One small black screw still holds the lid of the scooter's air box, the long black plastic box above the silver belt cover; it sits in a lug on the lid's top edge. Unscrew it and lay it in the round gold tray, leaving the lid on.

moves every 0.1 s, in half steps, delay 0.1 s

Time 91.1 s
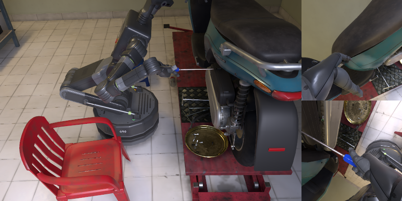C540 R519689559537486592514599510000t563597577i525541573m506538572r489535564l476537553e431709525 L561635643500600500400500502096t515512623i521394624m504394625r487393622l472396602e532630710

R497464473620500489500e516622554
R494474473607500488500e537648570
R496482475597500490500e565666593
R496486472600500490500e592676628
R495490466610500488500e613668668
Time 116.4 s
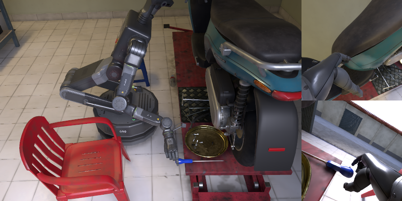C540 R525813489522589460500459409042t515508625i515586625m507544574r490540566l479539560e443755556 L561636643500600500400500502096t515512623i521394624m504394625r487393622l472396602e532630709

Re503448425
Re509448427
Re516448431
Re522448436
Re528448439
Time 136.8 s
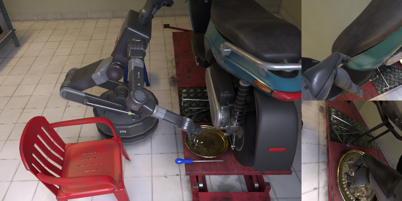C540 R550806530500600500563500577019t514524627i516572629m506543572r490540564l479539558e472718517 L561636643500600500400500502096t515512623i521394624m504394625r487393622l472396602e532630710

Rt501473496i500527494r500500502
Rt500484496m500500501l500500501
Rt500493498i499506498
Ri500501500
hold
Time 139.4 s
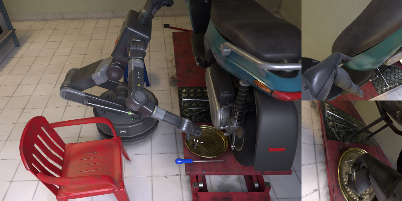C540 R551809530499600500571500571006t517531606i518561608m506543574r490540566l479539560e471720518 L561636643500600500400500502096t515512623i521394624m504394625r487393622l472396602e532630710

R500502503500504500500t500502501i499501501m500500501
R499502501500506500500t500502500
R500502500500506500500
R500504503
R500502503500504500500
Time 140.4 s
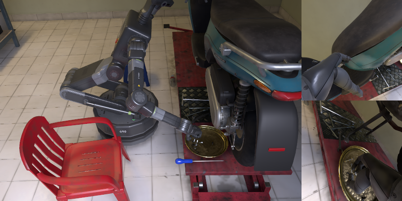C540 R552812530500600500575500566005t517533607i518561608m506544574r491540566l479539559e471721519 L561636643500600500400500502096t515512623i521394624m504394625r487393622l472396602e532630710

hold
R501494501500486500500
R504492504499472499500
R509490505499464499500
R507490507500462500500
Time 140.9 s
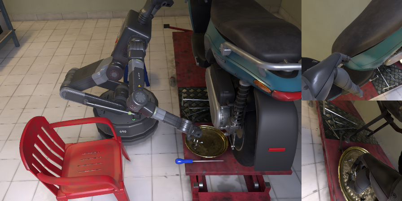C540 R552811530500600500570500571005t517533607i518561608m506544574r491540566l479539559e472722519 L561636643500600500400500502096t515512623i521394624m504394625r487393622l472396602e532630710

R509490505500466500500
R506492505500470500500
R503494503500482500500
R501494501
R499496501500498500500
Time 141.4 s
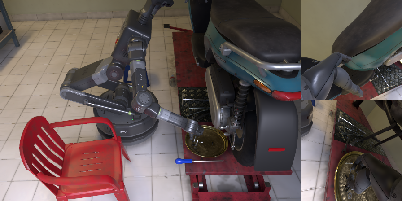C540 R554810532500600500550500587005t517533607i518561608m506544574r491540566l479539559e478726521 L561636643500600500400500502096t515512623i521394624m504394625r487393622l472396602e532630710

hold
hold
Rt504502501i500503502m500500501
Rt524513502i498520509m499502517r499499505l500500501
Rt541529495i501553507m498527544r498509535l500500514
Rt541545482i505566494m497579543r494552553l492522540
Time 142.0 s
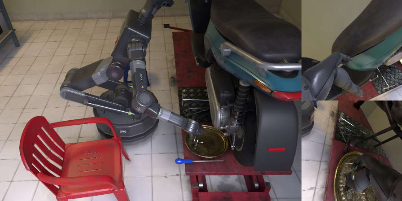C540 R554810532500600500549500587004t526536609i517568612m506543579r490540567l479539560e478726521 L561636643500600500400500502096t515512623i521394624m504394625r487393622l472396602e532630710

Rt521551470i507552483m499598513r493596529l482564536
Rt499543471i508524486m500579481r495587499l478579508
Ri505509492r498547482l487556487
Rt495509492i502500501m501509491
Rt497494505i494478517m500479514r500493504l500503498
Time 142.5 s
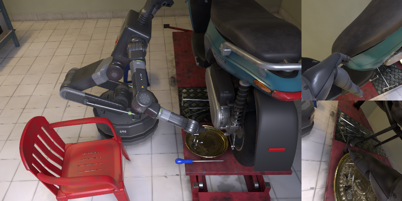C540 R554810532500600500549500587030t562600576i525638602m504651605r483636606l458615592e478726521 L561636643500600500400500502096t515512623i521394624m504394625r487393622l472396602e532630710

Rt493478513i491445527m500427519r502455516l503479513
Rt482465513i493422518m501401484r505414496l511442511
Rt470457501i498435504m502423454r507418459l518425479
Rt472464493m502468455r506454448l514447460
Rt482478494l510481466
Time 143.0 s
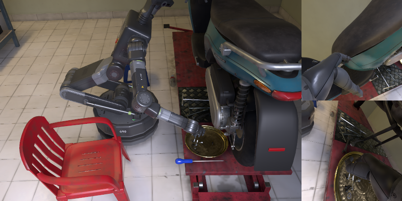C540 R554810532500600500549500587000t541568588i516561628m505549596r488551600l468557598e478726521 L561636643500600500400500502096t515512623i521394624m504394625r487393622l472396602e532630710

Rt492491498i500496499m500499494r500499489
Rt496496498i500496499l501500494
R500500500i500496499m500500499
R500504500i500499500l500501497
R497508500i500501500
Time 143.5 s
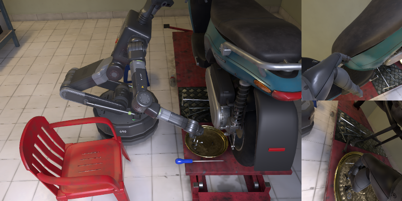C540 R554810532500600500549500587000t522545580i517547624m506544574r490540567l478538561e478726521 L561636643500600500400500502096t515512623i521394624m504394625r487393622l472396602e532630710

R497510500
R497508500
R499508501
R499506501i500502501
R499504501
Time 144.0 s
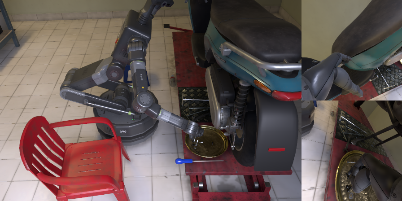C540 R554813531500600500549500587000t521544580i518545624m506544574r490540566l478539560e479728522 L561636643500600500400500502096t515512623i521394624m504394625r487393622l472396602e532630710

R500502500
R500502500
R499502501
R499496501i499501500
Ri499502501
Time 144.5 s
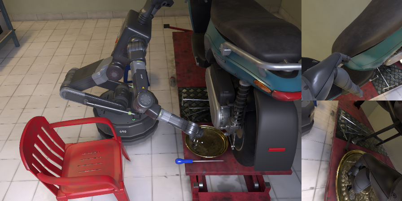C540 R554814531500600500549500587000t521544580i518546624m506544574r490540566l478539560e479729523 L561636643500600500400500502096t515512623i521394624m504394625r487393622l472396602e532630710

hold
hold
hold
Ri499500500
R497498500i500499500
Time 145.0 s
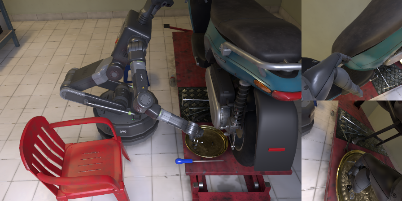C540 R554814531500600500549500587000t521544580i517548624m506544574r490540566l478539560e479728523 L561636643500600500400500502096t515512623i521394624m504394625r487393622l472396602e532630710

Ri500501500
R494496497
R493496499i499500500
R492498500i499503501
R492498500i500501501
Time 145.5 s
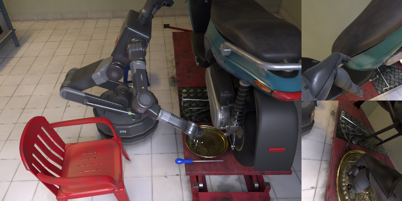C540 R553814531500600500549500587000t521544580i517548625m506544574r490540566l478539560e479728523 L561636643500600500400500502096t515512623i521394624m504394625r487393622l472396602e532630710

R491498498i500499500
R491498498
R491498498
R493496499
R494496497
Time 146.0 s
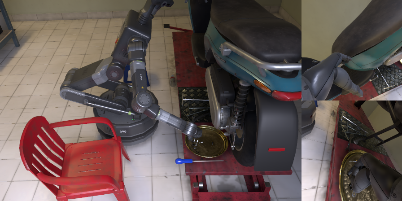C540 R552814530500600500549500587000t521544580i517547624m506544574r490540566l478539560e477727522 L561636643500600500400500502096t515512623i521394624m504394625r487393622l472396602e532630710

hold
hold
hold
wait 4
R502492504
R503488505500498500500
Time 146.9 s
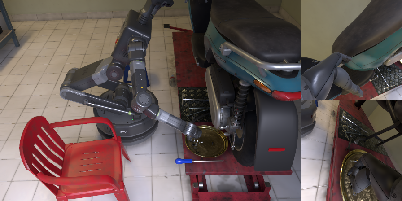C540 R551814530500600500549500587000t521544580i517547624m506544574r490540566l478539560e477727522 L561636643500600500400500502096t515512623i521394624m504394625r487393622l472396602e532630710

R502480504500492500500
R499474501500484500500
R496468496500476500500
R494468492500472500500
R494474489500474500500
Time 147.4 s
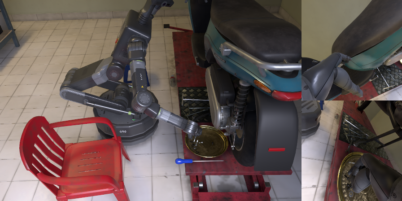C540 R551810530500600500540500591000t521544580i517547624m506544574r490540566l478539560e478725521 L561636643500600500400500502096t515512623i521394624m504394625r487393622l472396602e532630710

R492480491500478500500
R494488495500486500500
R497492497500494500500
R499496501
hold
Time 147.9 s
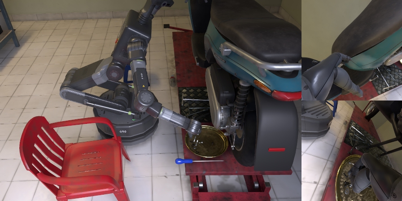C540 R550806528500600500526500597000t521544580i517547624m506544574r490540566l478539560e481724521 L561636643500600500400500502096t515512623i521394624m504394625r487393622l472396602e532630710

hold
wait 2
Rt500501506i499510503
Rt498492529i497529505
Rt496468543i498541503
Rt495449534i499545497l501500500
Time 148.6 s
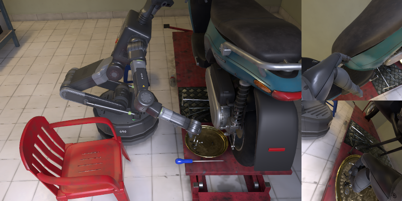C540 R550806528500600500526500597000t521544591i516559627m506544574r490540566l478539560e481724521 L561636643500600500400500502096t515512623i521394624m504394625r487393622l472396602e532630710

Rt496456514
Rt498474499i500516496
Rt499489498i500507498
hold
hold
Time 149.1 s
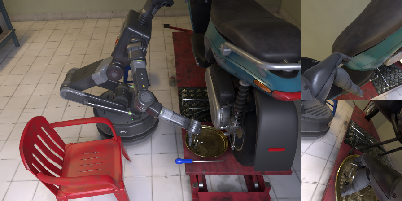C540 R550806528500600500526500597068t515490623i515603625m506544574r490540566l478539560e481724521 L561636643500600500400500502096t515512623i521394624m504394625r487393622l472396602e532630710

hold
Rt500504501i500499500
Rt500512502i500494502
Rt500515501i500489502
R499498501t500514496i500485498
Rt500510491i500489496
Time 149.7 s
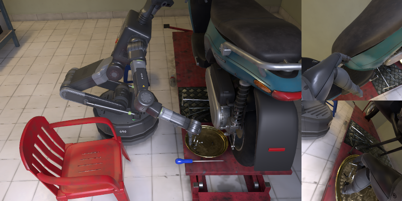C540 R550806528500600500526500597057t515499625i515599626m506544574r490540566l479539560e481724521 L561636643500600500400500502096t515512623i521394624m504394625r487393622l472396602e532630710

Rt501511484i500491490
Rt501509486i501490484
Rt501511491i501489487
Rt501511497i501490493
Rt501511499i501490499
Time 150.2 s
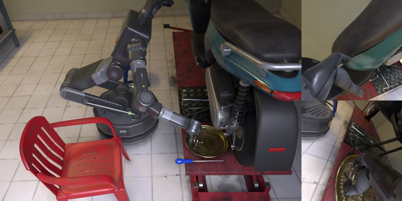C540 R550806528500600500526500597029t516517607i516577609m506544574r490540566l479539560e481724521 L561636643500600500400500502096t515512623i521394624m504394625r487393622l472396602e532630710

Rt501509500i502488500
Ri501492500
Ri501495500
Rt500502500i500499500
Rt499496499i500496499m500500499r500500499l500500499
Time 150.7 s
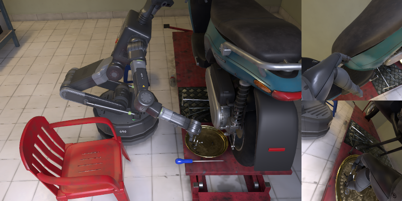C540 R550806528500600500526500597009t518530607i518564608m506544574r490540566l479539560e481724521 L561636643500600500400500502096t515512623i521394624m504394625r487393622l472396602e532630710

Rt500499500i500498500m501500500l501500500
Rt500501500i500499500m500500501
Rt501503499i501498499m500500499l500500499
Rt500502500i500499500m499500500l499500500
Rt500501499i500498499l500500501
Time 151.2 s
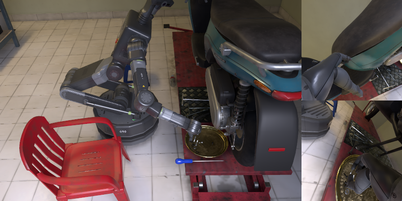C540 R550806528500600500526500597007t517530606i518561608m506544574r490540566l479539559e481724521 L561636643500600500400500502096t515512623i521394624m504394625r487393622l472396602e532630710

R499498501t500500501i499501500m500500501r500500501l501500501
R500500500t500501500
hold
R499500501t500501500
R499500501
R499502501
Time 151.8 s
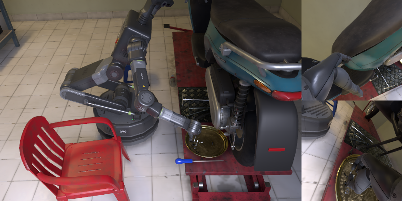C540 R550807528500600500526500597005t518532606i518561607m506543574r490540566l479539560e481725521 L561636643500600500400500502096t515512623i521394624m504394625r487393622l472396602e532630710

R499502501
R499502501
R499502501
R499502501
R499502501
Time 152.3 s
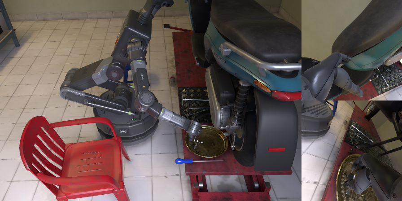C540 R550808528500600500526500597005t518532606i518562607m506543574r490540566l479539560e481725521 L561636643500600500400500502096t515512623i521394624m504394625r487393622l472396602e532630710

hold
R500502500
R500502500
R499504501
R499502501
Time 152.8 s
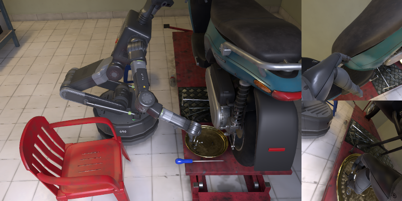C540 R550809528500600500526500597005t518532606i518562607m506543574r490540566l479539560e482726522 L561636643500600500400500502096t515512623i521394624m504394625r487393622l472396602e532630710

R499504501
R499504501
R499506501
R499506501
R499508501
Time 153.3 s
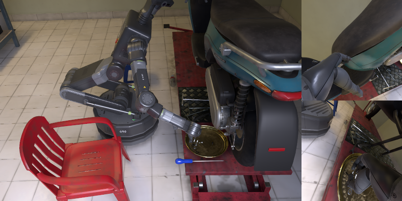C540 R550811528500600500526500597005t518532606i518562607m506543574r490540566l479539560e482727523 L561636643500600500400500502096t515512623i521394624m504394625r487393622l472396602e532630710

R499508501
R500508500
R500508500
R500508500
R499506501
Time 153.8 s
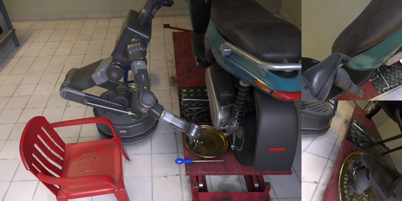C540 R550814528500600500526500597005t518532606i518562607m506543574r490540566l479539560e483729524 L561636643500600500400500502096t515512623i521394624m504394625r487393622l472396602e532630710

R499504501
hold
hold
hold
R500498500
R497502500
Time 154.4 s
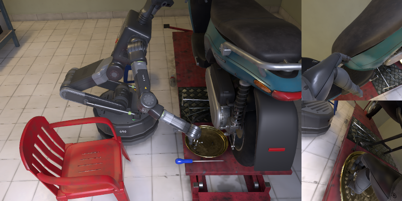C540 R550815528500600500526500597005t518532606i518562607m506543574r490540566l479539560e484730525 L561636643500600500400500502096t515512623i521394624m504394625r487393622l472396602e532630710

R497506500
R497506500
hold
R499500501
R499500501
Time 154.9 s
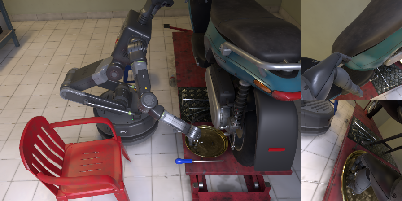C540 R550817528500600500526500597005t518532606i518562607m506543574r490540566l479539560e484731525 L561636643500600500400500502096t515512623i521394624m504394625r487393622l472396602e532630710

hold
R499500501
R499500501
R499500501
hold
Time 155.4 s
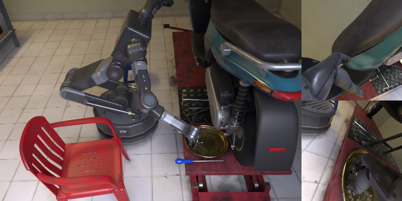C540 R550818528500600500526500597005t518532606i518562607m506543574r490540566l479539560e485731526 L561636643500600500400500502096t515512623i521394624m504394625r487393622l472396602e532630710

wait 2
R499498501
R499502501
hold
R500502500
Ri500500501
hold
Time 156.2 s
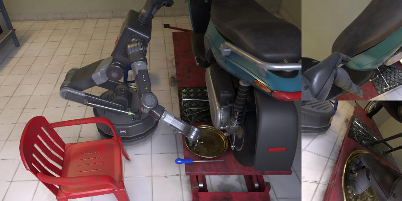C540 R550818528500600500526500597005t518533606i518561607m506543574r490540566l479539560e485732526 L561636643500600500400500502096t515512623i521394624m504394625r487393622l472396602e532630710

hold
Rt500501500i500499501
Rt500504500i500496501
R496500502
Rt500504500i500495500
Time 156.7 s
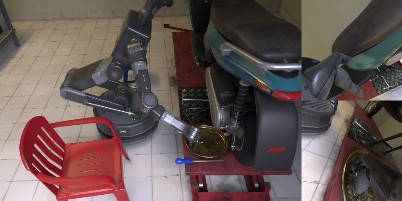C540 R550818528500600500526500597003t518534606i518560608m506543574r490540566l479539560e485732526 L561636643500600500400500502096t515512623i521394624m504394625r487393622l472396602e532630710

R497498500i501495500
hold
Rt500502500i501496500
R497500500t500498500i499500500
Rt500500498i500499499m500500499r500501499l500500499
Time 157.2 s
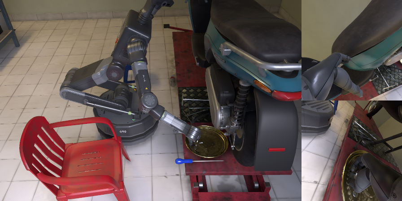C540 R550818528500600500526500597000t518538607i519554608m506543574r490540566l479539560e485732526 L561636643500600500400500502096t515512623i521394624m504394625r487393622l472396602e532630710

R497498500t500502498i500498499m500500497r500500497l500500497
R497498500
Ri500497499m500500497r500500497l501500497
R497500500m500500497r500500497l501500497
Rm500500497r500500497
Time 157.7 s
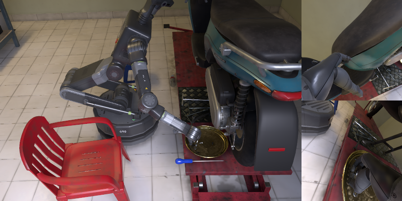C540 R550818528500600500526500597000t518538605i519553607m506544571r490540563l479539557e485732526 L561636643500600500400500502096t515512623i521394624m504394625r487393622l472396602e532630710

Rm500500497r500500497l500500498
R499498501m500500497l500501498
Rm500500497r500501498
R499500501
Rm500501498l500501499
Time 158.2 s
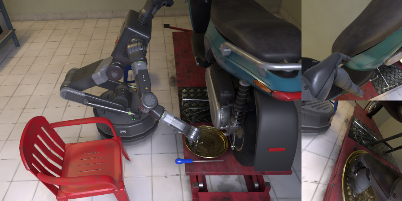C540 R550818528500600500526500597000t518538605i519553607m506544566r491540559l479540553e485732526 L561636643500600500400500502096t515512623i521394624m504394625r487393622l472396602e532630710

Rr499501499
hold
hold
hold
Ri501497499r500501499
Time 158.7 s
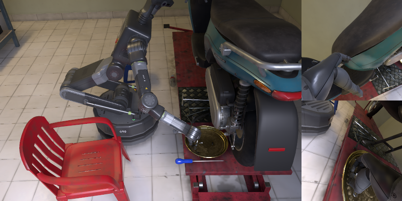C540 R550818528500600500526500597000t518538605i519553607m506545564r490541558l479541552e485732526 L561636643500600500400500502096t515512623i521394624m504394625r487393622l472396602e532630710

hold
hold
R499496501
R499494501
R499490501
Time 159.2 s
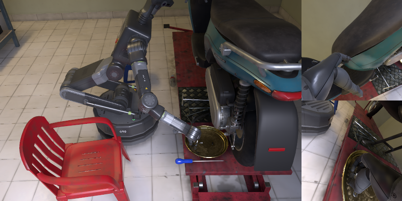C540 R550818528500600500526500597000t518537605i520552607m506545564r490542557l478541552e485732526 L561636643500600500400500502096t515512623i521394624m504394625r487393622l472396602e532630710

R499486501
R500480500t501503499i500497498
R500478500
R500476500
R499476501
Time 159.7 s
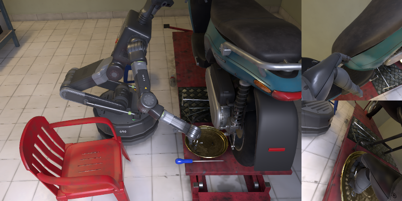C540 R550816528500600500526500597000t518537606i519552607m506545564r490542557l478541552e484730525 L561636643500600500400500502096t515512623i521394624m504394625r487393622l472396602e532630710

R499482501
hold
R499496501
hold
hold
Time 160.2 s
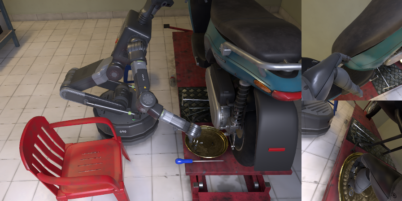C540 R550813528500600500526500597000t518537606i519552607m506545564r490542557l478541552e483728523 L561636643500600500400500502096t515512623i521394624m504394625r487393622l472396602e532630710

R504492498499504501500
R507486495499510501500
R514482491500516500500
R516484488500522500500
R522490485499528499500
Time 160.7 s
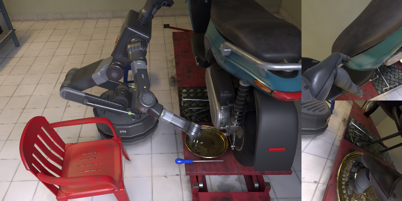C540 R552811527499600500531500595000t518537606i519552607m506545564r490542557l479541552e483727523 L561636643500600500400500502096t515512623i521394624m504394625r487393622l472396602e532630710

R524494482499532499500
R524496482500536500500
R526496480500536500500
R526496480499536499500
R526498480499536499500
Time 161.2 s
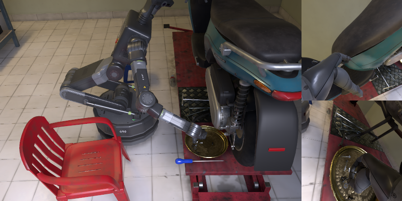C540 R558810523499600500555501583000t518537606i519552607m506545564r490542557l478541552e482727523 L561636643500600500400500502096t515512623i521394624m504394625r487393622l472396602e532630710

R524498482499534499500
R524498482499534499500
R526502480499534499500
R523508480500534500500
R520514483501528499500
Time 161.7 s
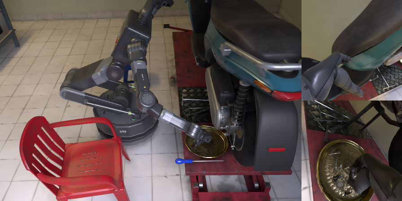C540 R565810518500600499577501563000t518537606i519552607m506545564r490542557l478541552e483727523 L561636643500600500400500502096t515512623i521394624m504394625r487393622l472396602e532630710

R513518488499522499500
R509520492499514499500
R505518497
R504514498500504500500
R500508500
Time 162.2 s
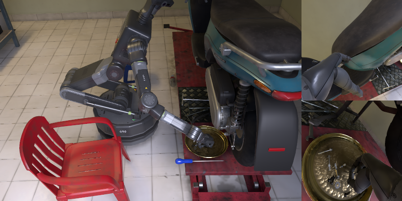C540 R569815515500600500587500550000t518537606i519552607m506545564r490542557l478541552e485731525 L561636643500600500400500502096t515512623i521394624m504394625r487393622l472396602e532630710

R500502500
hold
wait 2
R499498501
R499502501
R499504501
